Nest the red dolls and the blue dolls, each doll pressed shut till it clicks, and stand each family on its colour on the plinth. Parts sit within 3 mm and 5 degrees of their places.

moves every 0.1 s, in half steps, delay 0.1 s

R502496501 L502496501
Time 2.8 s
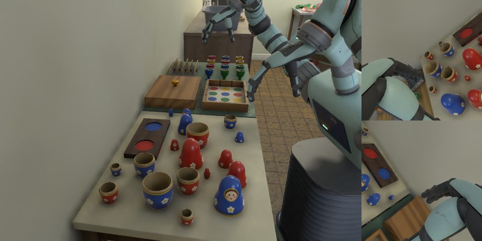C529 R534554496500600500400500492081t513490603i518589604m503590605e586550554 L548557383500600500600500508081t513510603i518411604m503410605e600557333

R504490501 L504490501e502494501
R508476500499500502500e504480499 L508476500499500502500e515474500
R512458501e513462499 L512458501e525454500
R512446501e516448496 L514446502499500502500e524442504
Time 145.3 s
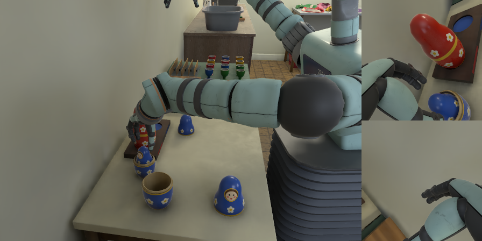C529 R501524497500600500400500501081t513490603i518589604m503590605e569513547 L473594403498600500570502428053t513493605i520428605m505427605e546539339

L528424550e499454522
L538446569500498498500
L546470582
L550490589
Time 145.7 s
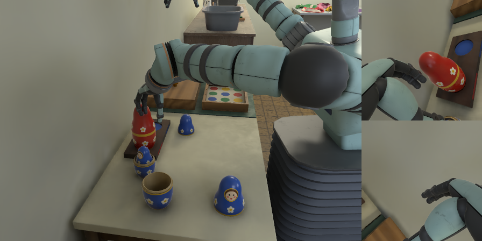C529 R501524497500600500400500501081t513490603i518589604m503590605e569513547 L480583415499600500570501429054t513494605i520427605m505427605e546531343

L550498589
L550500589
L550502589e482478562
L550506589e484480565
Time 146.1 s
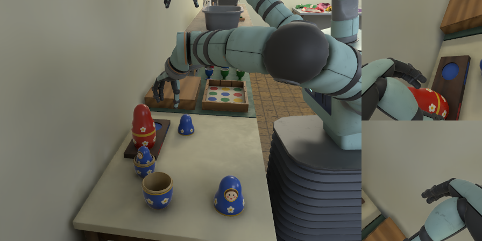C529 R501524497500600500400500501081t513490603i518589604m503590605e569513547 L491584437499600500570501429054t513494605i520427605m505427605e542524356

L550512587e484488565
L545530578502500498500e482500566
L538550567
L527558546
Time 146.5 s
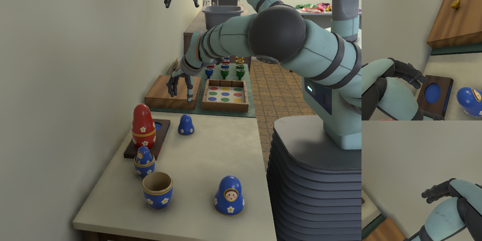C529 R501524498500600500400500501081t513490603i518589604m503590605e569513547 L500589453500600500570501429055t513494605i520427605m505427605e540522367

L517556524
L509544509
L506528501500500500500
L504516499
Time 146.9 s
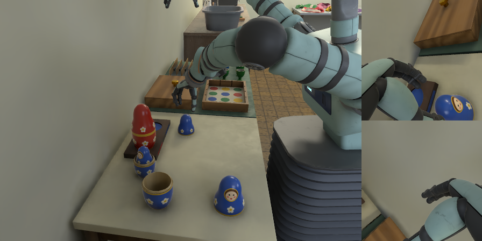C529 R501524498500600500400500501081t513490603i518589604m503590605e569513547 L503600459500600500570500429055t513494605i520427605m505427605e536527375

L502506498
L500500498
hold
hold
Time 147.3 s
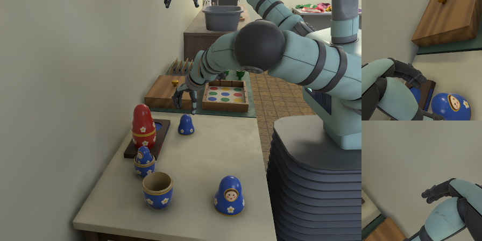C529 R501524498500600500400500501081t513490603i518589604m503590605e569513547 L503602459500600500570500429055t513494605i520427605m505427605e536529375

hold
hold
hold
L502496496
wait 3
L504518499
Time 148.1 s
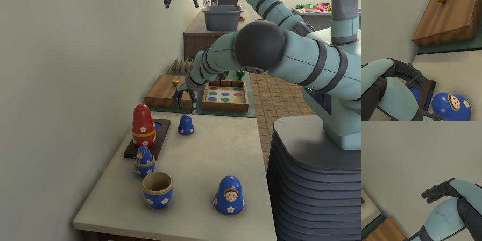C529 R501524498500600500400500501081t513490603i518589604m503590605e569513547 L503602458500600500570500429055t513494605i520427605m505427605e536529375

L504538499
L504542499500500498500
L502536498
L502526498
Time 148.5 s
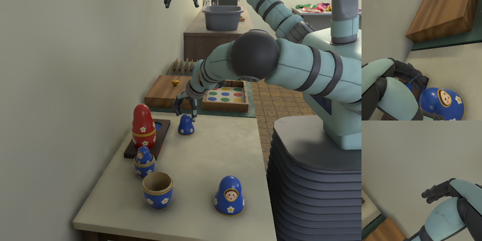C529 R501524498500600500400500501081t513490603i518589604m503590605e569513547 L503610458501600500570500429055t513494605i520427605m505427605e534533376

L504516499
L504506499
hold
hold
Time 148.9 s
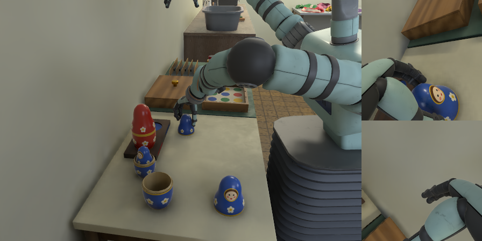C529 R501524498500600500400500501081t513490603i518589604m503590605e569513547 L503614458501600500570500429054t513494605i520427605m505427605e533537376

Lt500497500i500503500m500503500
Lt500495500i500505500m500505500
Li500505500m500505500
Lt500496500i500505500m500505500
Lt500496500i500505500m500505500
Lt500496500i500505500m500505500
